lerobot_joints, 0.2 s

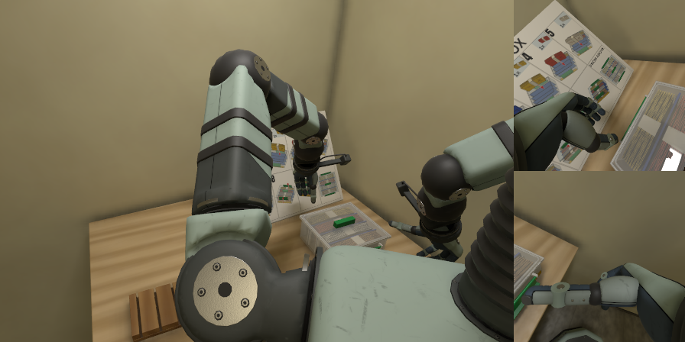R joints 134 3 54 124 66 -10 92, 419 -88 111, 12 29 -95, 36 -91 -23, 41, tips 76 -21 73, 16 32 94, 4 34 92, -9 35 93. L joints 128 16 31 92 35 -5 9, 598 161 112, -7 -22 -97, -93 -34 14, 35, tips 13 -15 105, 18 -63 105, 3 -63 105, -11 -63 102. Torso joints 644. Base. Camera -138 148 584, 85 19 -49, 24 -97 3
{"right_j1.pos": 133.6, "right_j2.pos": 3.3, "right_j3.pos": 54.0, "right_j4.pos": 123.5, "right_j5.pos": 65.7, "right_j6.pos": -10.3, "right_j7.pos": 92.4, "right_grip.pos": 51, "right_thumb_x.pos": 75.5, "right_thumb_y.pos": -20.8, "right_thumb_z.pos": 73.2, "right_index_x.pos": 16.3, "right_index_y.pos": 31.8, "right_index_z.pos": 93.9, "right_middle_x.pos": 4.4, "right_middle_y.pos": 33.8, "right_middle_z.pos": 92.0, "right_ring_x.pos": -9.1, "right_ring_y.pos": 34.9, "right_ring_z.pos": 92.7, "left_j1.pos": 128.1, "left_j2.pos": 15.9, "left_j3.pos": 31.2, "left_j4.pos": 92.1, "left_j5.pos": 34.7, "left_j6.pos": -5.2, "left_j7.pos": 8.7, "left_grip.pos": 44, "left_thumb_x.pos": 12.6, "left_thumb_y.pos": -15.2, "left_thumb_z.pos": 104.9, "left_index_x.pos": 18.0, "left_index_y.pos": -63.0, "left_index_z.pos": 105.5, "left_middle_x.pos": 3.2, "left_middle_y.pos": -63.3, "left_middle_z.pos": 105.4, "left_ring_x.pos": -10.7, "left_ring_y.pos": -63.4, "left_ring_z.pos": 102.4, "t1.pos": 643.6, "forward.pos": 0.0, "left.pos": 0.0, "turn_left.pos": 0.0}

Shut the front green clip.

{"right_j1.pos": 131.7, "right_j2.pos": 2.0, "right_j3.pos": 55.6, "right_j4.pos": 116.0, "right_j5.pos": 67.3, "right_j6.pos": -20.1, "right_j7.pos": 103.5, "right_grip.pos": 46, "right_thumb_x.pos": 81.5, "right_thumb_y.pos": -18.8, "right_thumb_z.pos": 67.2, "right_index_x.pos": 16.2, "right_index_y.pos": 31.7, "right_index_z.pos": 93.7, "right_middle_x.pos": 4.4, "right_middle_y.pos": 33.7, "right_middle_z.pos": 91.8, "right_ring_x.pos": -9.0, "right_ring_y.pos": 34.8, "right_ring_z.pos": 92.6, "left_j1.pos": 127.6, "left_j2.pos": 17.7, "left_j3.pos": 30.7, "left_j4.pos": 91.6, "left_j5.pos": 32.6, "left_j6.pos": -5.6, "left_j7.pos": 6.6, "left_grip.pos": 44, "left_thumb_x.pos": 12.6, "left_thumb_y.pos": -15.3, "left_thumb_z.pos": 104.9, "left_index_x.pos": 18.0, "left_index_y.pos": -63.1, "left_index_z.pos": 105.4, "left_middle_x.pos": 3.2, "left_middle_y.pos": -62.8, "left_middle_z.pos": 105.3, "left_ring_x.pos": -10.7, "left_ring_y.pos": -63.6, "left_ring_z.pos": 102.5, "t1.pos": 643.6, "forward.pos": 0.0, "left.pos": 0.0, "turn_left.pos": 0.0}
